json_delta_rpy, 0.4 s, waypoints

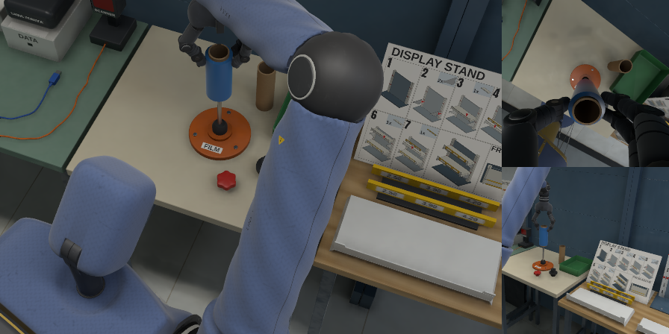R 609 203 283, 0 0 -100, 74 -67 0, 48, tips 0 -35 176, 15 35 178, -15 35 178. Camera -167 -453 1445, 44 31 -84, 62 -79 2

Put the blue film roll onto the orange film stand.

{"arm": {"position": {"x": 0.0, "y": 0.0, "z": -90.0}, "rotation": {"roll": 0.0, "pitch": 0.4, "yaw": 0.8}, "grip": 0.22, "thumb": {"thumb_x": 0.0, "thumb_y": 16.8, "thumb_z": -4.9}, "index": {"index_x": 0.0, "index_y": -13.4, "index_z": -3.0}, "middle": {"middle_x": 0.0, "middle_y": -14.5, "middle_z": -3.1}}}
